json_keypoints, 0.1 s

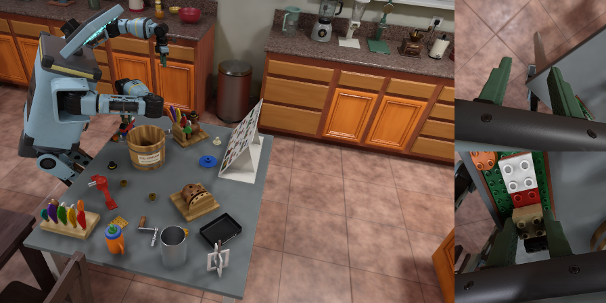R 289 -33 108, -6 -8 -100, 78 -63 0, 31. L 599 251 284, 0 0 -100, -1 -100 0, 44. Base. Camera 73 -1683 1202, 37 69 -63, 90 -42 7
{"right": {"points": [296.3, -24.0, 227.5, 268.9, -17.3, 108.1, 308.4, -49.0, 108.0]}, "left": {"points": [598.8, 251.1, 403.6, 598.1, 219.5, 283.5, 598.9, 283.4, 283.7]}, "base": [0.0, 0.0, 0.000]}

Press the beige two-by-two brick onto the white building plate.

{"right": {"points": [298.1, -23.9, 223.5, 274.7, -19.2, 104.2, 306.4, -45.1, 104.0]}, "left": {"points": [598.9, 251.1, 403.6, 598.1, 219.5, 283.5, 599.0, 283.4, 283.7]}, "base": [-0.3, 0.0, 0.000]}
